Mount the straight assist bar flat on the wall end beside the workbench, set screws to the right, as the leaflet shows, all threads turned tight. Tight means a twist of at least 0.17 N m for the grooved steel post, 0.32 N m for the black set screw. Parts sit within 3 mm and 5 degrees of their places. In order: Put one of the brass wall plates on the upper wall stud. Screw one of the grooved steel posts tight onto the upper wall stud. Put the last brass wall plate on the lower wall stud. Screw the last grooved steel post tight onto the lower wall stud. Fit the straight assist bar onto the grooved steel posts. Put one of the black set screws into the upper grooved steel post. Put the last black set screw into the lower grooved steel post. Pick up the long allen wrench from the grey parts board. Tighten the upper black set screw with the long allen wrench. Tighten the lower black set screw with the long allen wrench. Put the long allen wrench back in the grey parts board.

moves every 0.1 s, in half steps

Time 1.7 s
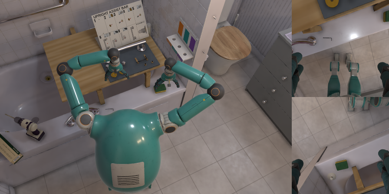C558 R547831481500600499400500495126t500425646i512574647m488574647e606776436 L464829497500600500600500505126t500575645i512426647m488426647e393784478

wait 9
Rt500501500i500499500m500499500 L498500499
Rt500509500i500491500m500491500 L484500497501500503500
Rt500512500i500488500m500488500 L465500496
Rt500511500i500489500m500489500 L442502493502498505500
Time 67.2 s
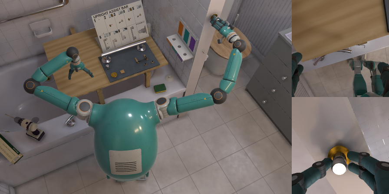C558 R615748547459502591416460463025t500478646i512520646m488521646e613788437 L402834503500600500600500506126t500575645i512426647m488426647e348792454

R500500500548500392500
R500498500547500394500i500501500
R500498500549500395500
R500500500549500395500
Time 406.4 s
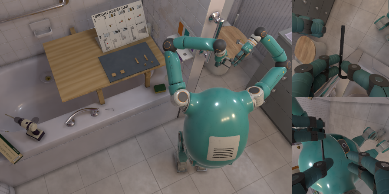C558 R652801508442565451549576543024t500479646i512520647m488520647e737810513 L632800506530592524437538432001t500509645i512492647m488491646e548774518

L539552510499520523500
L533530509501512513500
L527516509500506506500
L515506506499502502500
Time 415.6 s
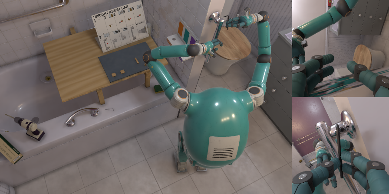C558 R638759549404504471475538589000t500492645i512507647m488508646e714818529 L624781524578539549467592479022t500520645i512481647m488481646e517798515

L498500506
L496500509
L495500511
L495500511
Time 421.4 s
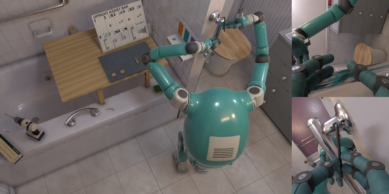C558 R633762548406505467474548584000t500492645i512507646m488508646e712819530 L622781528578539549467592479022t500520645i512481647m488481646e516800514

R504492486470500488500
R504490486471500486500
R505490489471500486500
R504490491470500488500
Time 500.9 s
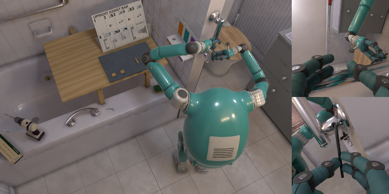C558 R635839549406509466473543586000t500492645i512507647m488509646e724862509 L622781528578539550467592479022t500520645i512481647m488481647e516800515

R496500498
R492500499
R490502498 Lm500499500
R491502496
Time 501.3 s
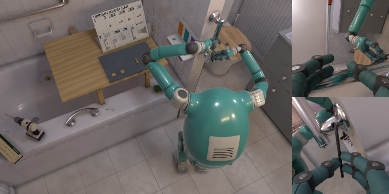C558 R634839549406509466473543586000t500492645i512507647m488509646e724862510 L622781528578539550467592479022t500520645i512481647m488481647e516800515

R493502497
hold
Lm500499500
hold
R500500500
R504498500
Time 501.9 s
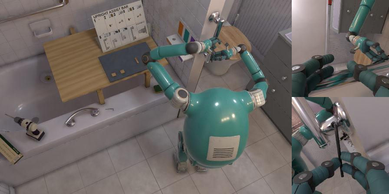C558 R633839548406508466473543586000t500492645i512507646m488509646e723862509 L622781528578539550467592479022t500520645i512481647m488481647e516800515

R508498501
R504500502
R498500499
R497498497496500498500
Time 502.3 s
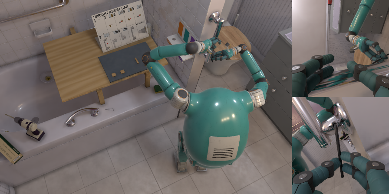C558 R634839548406508466473543586000t500492645i512507647m488509646e724862509 L622781528578539550467592479022t500520645i512481647m488481647e516800515

R499498493491500496500t500526484m500474484
R499496491483500493500
R503494488476500490500
R504492486470500488500
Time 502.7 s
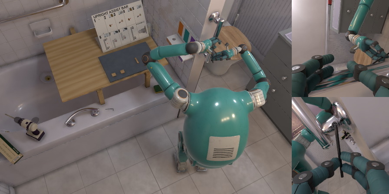C558 R634838546407509466476555580000t500492645i512507646m488508646e726861509 L622781528578539550467592479022t500520645i512481647m488481647e516800515

R504490486469500487500
R505490489471500486500
R505490489471500486500
R505488489470500488500
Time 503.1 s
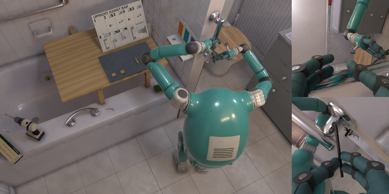C558 R635836544407510464482571568000t500492645i512507646m488508646e729857509 L622781528578539550467592479022t500520645i512481647m488481647e516800515

R505486489470500488500
R504488491471500486500
R501488492471498486500
R501486492470498488500
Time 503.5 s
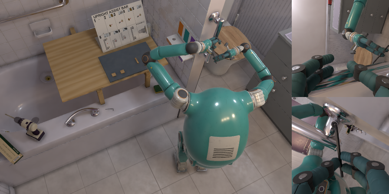C558 R636833541409511461490587548000t500492645i512507646m488508646e732853509 L622781528578539550467592479022t500520645i512481647m488481647e516800515

R503484493470500488500
R503484493469500487500
R502486494470500488500
R502484496470500488500
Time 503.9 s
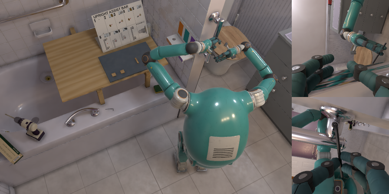C558 R637830540409511459498596529000t500492645i512507646m488508646e733849510 L622781528578539550467592479022t500520645i512481647m488481647e516800515

R502482496471500486500
R501484498473500487500e507472505
R500488500476498490500
R500492500485498494500
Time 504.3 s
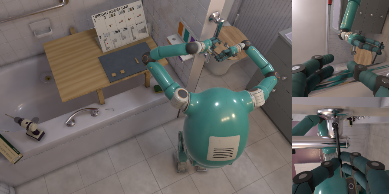C558 R637826539411510457508599507000t500492645i512507646m488508646e734844511 L622781528578539550467592479022t500520645i512481647m488481646e516800514

R500498500494500498500
hold
hold
R497482501469500487500
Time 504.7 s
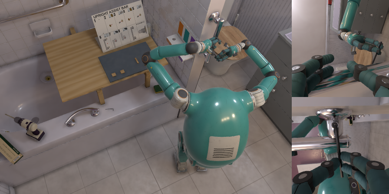C558 R637826539411510456509599505000t500492645i512507646m488508646e734843511 L622781528578539550467592479022t500520645i512481647m488481646e516800514

R497466503437500474500
R496458509427500467500
R494460515425500466500
R491464520424500468500 Lm500499501
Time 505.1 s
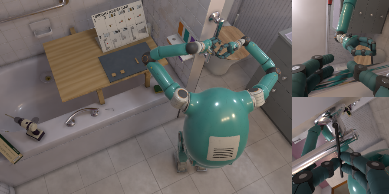C558 R636818541412507452530585457000t500492645i512507646m488508646e733835515 L622781528578539550467592479022t500520645i512481647m488481646e516800514

R490468524426500469500
R488474523434500472500
R490480520447500478500e490474513
R495490513470500488500 Lm500499500
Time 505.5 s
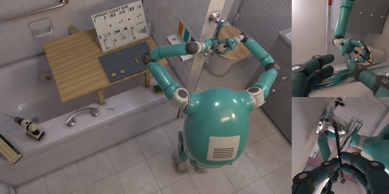C558 R634812546413501450544547424000t500492645i512507646m488508646e730829519 L622781528578539550467592479022t500520645i512481647m488481647e516800514

R498496504491500496500t500527484i500476487m500475486
R500498500
R500500500500500500500
R502500501 Lm500499500
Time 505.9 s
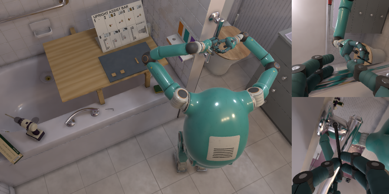C558 R634812546413501450545543422000t500492645i512507646m488508646e730828519 L622781528578539550467592479022t500520645i512481647m488481647e516800514

R504500502
R506500502
R511498505
R515498506
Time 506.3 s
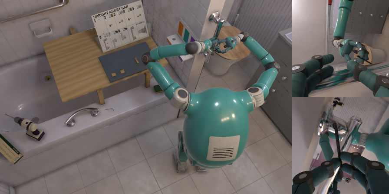C558 R635812547413501450545543422000t500492645i512507647m488508646e730828519 L622781528578539550467592479022t500520645i512481647m488481647e516800514

hold
hold
Lm500499500
hold
R501504498507500503500
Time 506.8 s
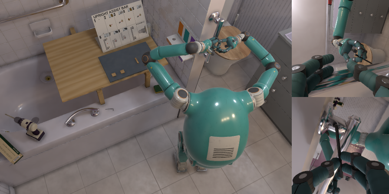C558 R636811547413501450545543422000t500492645i512507647m488508646e730828519 L622781528578539550467592479022t500520645i512481647m488481647e516800515

R507518483546500519500
R513536469586500538500
R515548469604500546500
R510554476610500548500e517552470
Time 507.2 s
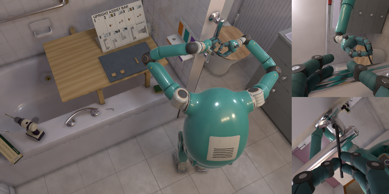C558 R638818542412506452530585457000t500492645i512507647m488508646e734835514 L622781528578539550467592479022t500520645i512481647m488481647e516800515

R505558489611500546500
R500560500611500546500
R495558513610498548500
R490554524610498548500
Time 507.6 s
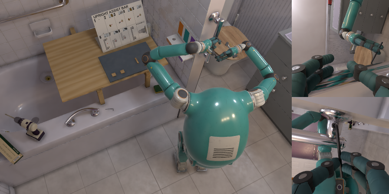C558 R639831542409511460495593536000t500492645i512507647m488508646e733850509 L622781528578539550467592479022t500520645i512481647m488481647e516800514

R483546536610500548500e460568496
R481538540603500543500
R487522525565500527500
R496506509524500510500 Lm500500499
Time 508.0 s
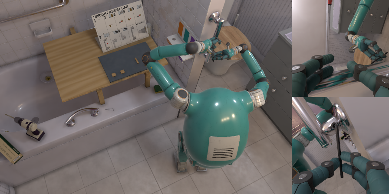C558 R635839549406508466473545585000t500492645i512507647m488508646e725862509 L622781528578539550467592479022t500520645i512481647m488481647e516800515

R499500502
hold
R498500499 Lm500499500
R496500498501500503500 Lm500499501
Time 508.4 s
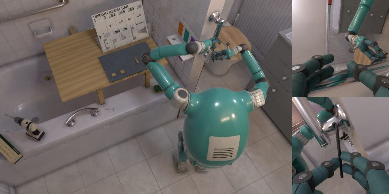C558 R635839549406508467473543586000t500492645i512507647m488508646e724862509 L622781528578539550467592479022t500520645i512481647m488481646e516800515

R492502499504500506500
R492502499
R492500499
R495500496496500498500
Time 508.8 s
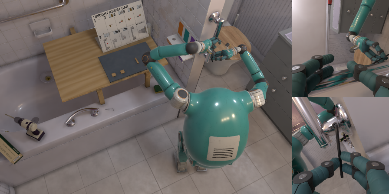C558 R634839548406507467472541587000t500492645i512507647m488508646e723863509 L622781528578539550467592479022t500520645i512481647m488481646e516800515

R499498493493500497500
R500498494489500495500
R500498496487500495500
R500496496487500495500
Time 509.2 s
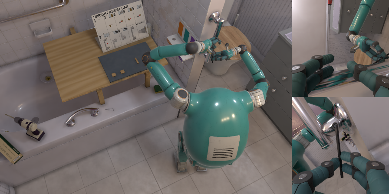C558 R634838547406507466474549583000t500492645i512507647m488508646e724862509 L622781528578539550467592479022t500520645i512481647m488481646e516800515

R502496494490500494500
R502498496493500495500
hold
hold
R499500502 Lm500500501
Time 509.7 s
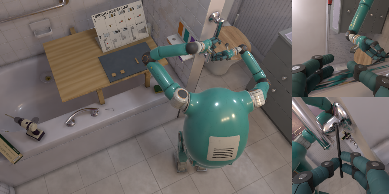C558 R634838546406508466475553581000t500492645i512507647m488508646e726861509 L622781528578539550467592479022t500520645i512481647m488481646e516800515

R501498498494500498500
R506486485461500484500
R512472472426500469500
R512460472410500460500
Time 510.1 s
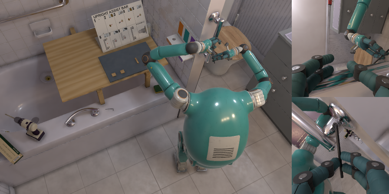C558 R635835543407509463483576563000t500492645i512507647m488508646e729857508 L622781528578539550467592479022t500520645i512481647m488481647e516800515

R509454478407500459500
R505450487406500461500e525430513 Lm500499499
R500448494406500461500
R498448504409500459500
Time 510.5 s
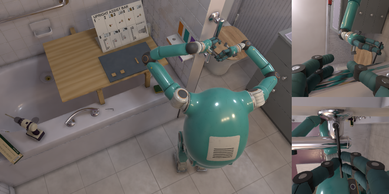C558 R637824539410509457511599499000t500492645i512507647m488508646e735842511 L622781528578539550467592479022t500520645i512481647m488481647e516800515

R495450513409500459500
R491454522407500459500
R488460528410500462500
R487470527424502468500
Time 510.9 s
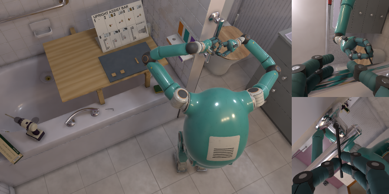C558 R636815543412505452535575444000t500492645i512507647m488508646e732832517 L622781528578539550467592479022t500520645i512481647m488481646e516800515

R489480521443500476500
R495490513469500487500
Lm500500501
R504500502
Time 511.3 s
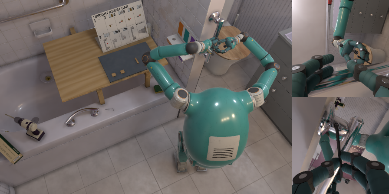C558 R634812546413501451544546423000t500492645i512507647m488508646e730829519 L622781528578539550467592479022t500520645i512481647m488481646e516800515

R507500503500500500500
R511500505
R514502502507500503500
R518518488546500519500e519510482
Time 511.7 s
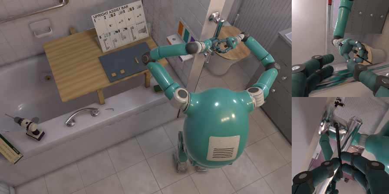C558 R636812547413502451544548424000t500492645i512507647m488508646e731829518 L622781528578539550467592479022t500520645i512481647m488481647e516800515

R517536470587500536500
R513546469606500547500 Lm500500499
R509554478610500548500
R505560489610500548500
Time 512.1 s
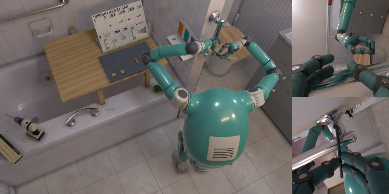C558 R639821541411508455520596478000t500492645i512507647m488508646e735839512 L622781528578539550467592479022t500520645i512481647m488481646e516800514

R500560500610500548500e494568478
R494558515611498546500
R487554525611500546500
R483546534610500548500
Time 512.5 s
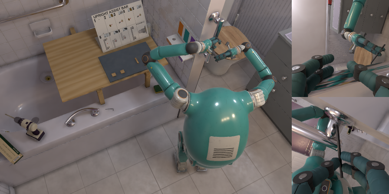C558 R638834544408509463486582556000t500492645i512507647m488508646e731854508 L622781528578539550467592479022t500520645i512481647m488481646e516800515

R482536538602500545500
R487522527565500527500 Lm500499501
R494508510524500510500
hold
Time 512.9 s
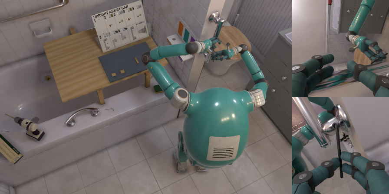C558 R635839549406506467472541587000t500492645i512507647m488508646e723863509 L622781528578539550467592479022t500520645i512481647m488481647e516800515

hold
R496500498
R493502497
R493502497
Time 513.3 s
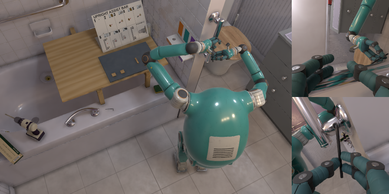C558 R634839549406506467472541587000t500492645i512507647m488508646e723864509 L622781528578539550467592479022t500520645i512481647m488481647e516800514

R494502498498500499500
R495500496496500498500
R499498493493500497500
R500496494489500495500
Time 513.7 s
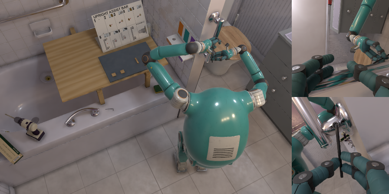C558 R634839547406507467473544586000t500492645i512507647m488508646e723864509 L622781528578539550467592479022t500520645i512481647m488481647e516800514

R500498496487500495500
R500498496487500495500
R502496494489500495500e511488500 Lm500500499
R502498496493500497500
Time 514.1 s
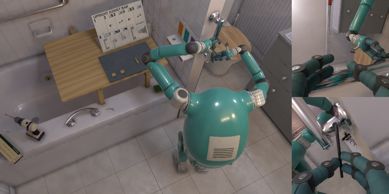C558 R634838546406507466474552581000t500492645i512507647m488508646e725862508 L622781528578539550467592479022t500520645i512481647m488481647e516800514

hold
hold
R499500502
R501498498495500496500 Lm500500501
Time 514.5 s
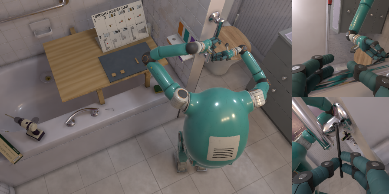C558 R634838546406507466475553581000t500492645i512507647m488508646e725862508 L622781528578539550467592479022t500520645i512481647m488481646e516800515

R506486485462500482500
R512472472427500467500
R512460472410500462500
R509454478406500461500
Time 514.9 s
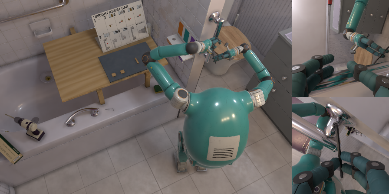C558 R636833541408510462489587549000t500492645i512507647m488508646e731853509 L622781528578539550467592479022t500520645i512481647m488481647e516800514

R505450487406500461500e524430515
R502448494407500459500 Lm500499500
R498448506407500459500
R493450512406500461500
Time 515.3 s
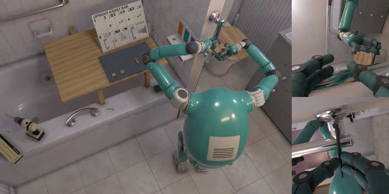C558 R637823539410509456515598490000t500492645i512507647m488508646e735839512 L622781528578539550467592479022t500520645i512481647m488481647e516800515

R489454521406500461500i500475485m500476486
R488460528410500460500
R488470528425500466500
R490480524443500476500
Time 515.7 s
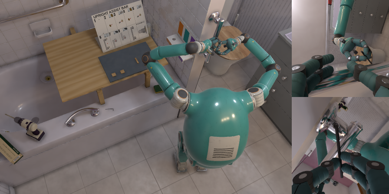C558 R634813545413503452541558430000t500492645i512507647m488508646e731830518 L622781528578539550467592479022t500520645i512481647m488481647e516800515

R495490513469500487500
hold
R504500502
R506500502
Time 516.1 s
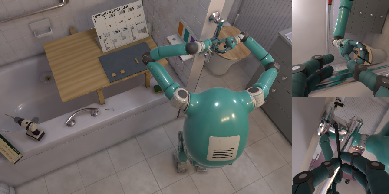C558 R634812546413502451544545423000t500492645i512507647m488508646e730829519 L622781528578539550467592479022t500520645i512481647m488481647e516800515

R511500505
R516502504507500503500
R518518488545500521500e519512482 Lm500500499
R517536470586500538500
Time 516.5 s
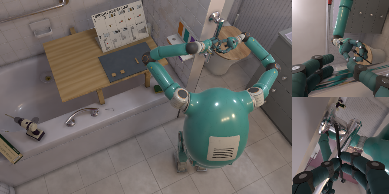C558 R637813546413503452541559430000t500492645i512507647m488508646e732830517 L622781528578539550467592479022t500520645i512481647m488481647e516800515

R514546467606500547500
R510554476610500548500
R503560488610500548500
R499560502611500546500 Lm500500501
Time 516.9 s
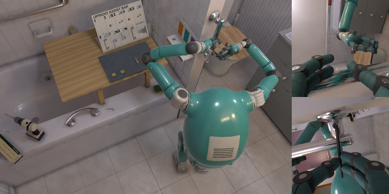C558 R639825541410508457511599498000t500492645i512507647m488508646e735843511 L622781528578539550467592479022t500520645i512481647m488481646e516800515

R494558515611500546500e480570485
R490554524610498548500e469570491
R483546534610498548500e455570498
R479536539602500545500e446562504
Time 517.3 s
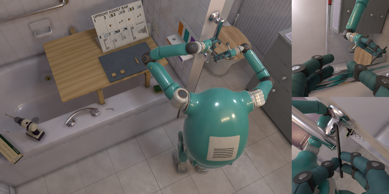C558 R637836545407508464478567571000t500492645i512507647m488508646e728858509 L622781528578539550467592479022t500520645i512481647m488481647e516800515

R487522527565500527500
R495508511524500510500
hold
Lm500499500
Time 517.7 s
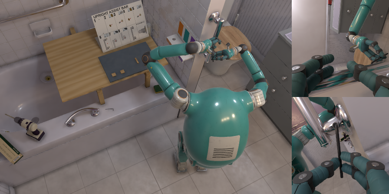C558 R635839549406506466472541587000t500492645i512507647m488508646e724863509 L622781528578539550467592479022t500520645i512481647m488481647e516800515

hold
R496500498
R493500497
R490502498
R492502499
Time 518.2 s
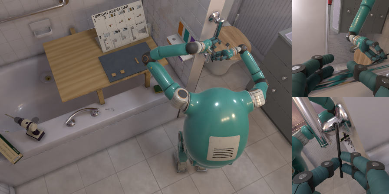C558 R634839548406506466471541587000t500492645i512507647m488508646e723863509 L622781528578539550467592479022t500520645i512481647m488481647e516800515

R497500497496500498500
R499498493493500497500
R499496493492500494500
R500498494490500494500
